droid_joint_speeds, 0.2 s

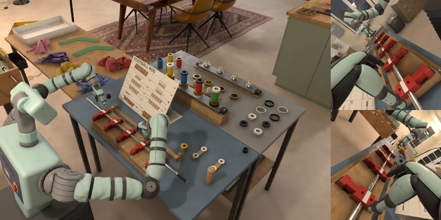R joints 67 50 -29 92 133 -100 -11, 529 -127 113, 0 13 -99, 1 99 13, 49, tips 13 -1 105, 13 85 105, 5 37 62. L joints 65 67 -33 86 149 -100 -28, 528 240 113, 0 -14 -99, 1 99 -14, 60, tips 13 10 103, 13 -89 104, 5 -37 63. Torso joints 189. Base. Camera -62 -913 1089, 53 56 -64, 72 -69 0

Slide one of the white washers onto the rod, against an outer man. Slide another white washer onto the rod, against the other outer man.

[0.00, 0.00, 0.00, 0.00, 0.00, 0.00, 0.00, 0.25, -0.003, -0.019, -0.005, 0.000, 0.000, 0.000, 0.000, 0.000, 0.000, 0.00, 0.00, 0.00, 0.00, 0.00, 0.00, 0.00, 0.25, 0.000, 0.000, 0.000, 0.000, 0.000, 0.000, 0.000, 0.000, 0.000, 0.000, 0.000, 0.000, 0.00]
